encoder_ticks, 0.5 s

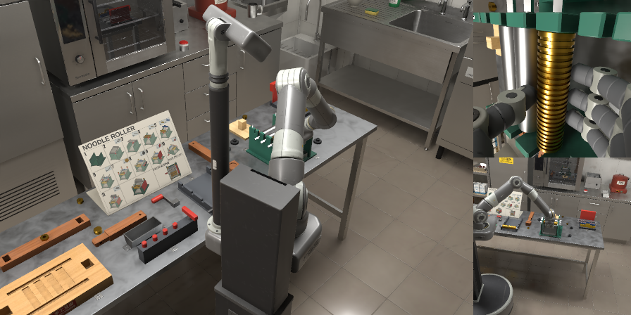R joints -32 49 -24 94 68 64 38, 669 342 966, 14 69 -71, -13 -69 -71, 34, tips 0 -29 175, 30 29 178, 0 28 178, -30 28 178. Torso joints 815. Base. Camera -876 -478 2115, 66 47 -59, 58 -81 1
1685,2608,1778,3114,2827,2780,2475,34,0,-29,175,30,29,178,0,28,178,-30,28,178,815,0,0,2048

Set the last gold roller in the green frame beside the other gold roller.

1687,2582,1772,3132,2807,2786,2472,37,0,-31,175,30,29,178,0,30,178,-30,30,178,815,0,0,2048
